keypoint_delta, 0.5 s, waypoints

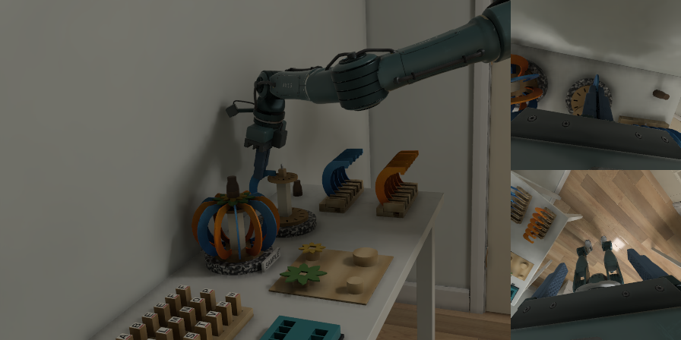R 601 112 1470, 0 100 0, 89 0 46, 110. L -21 392 1359, -22 97 13, 46 -1 89, 2. Base. Camera 518, -2 27 96, 100 8 0

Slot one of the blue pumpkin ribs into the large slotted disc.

R500500500 L500501500505499509495500490 B500500500
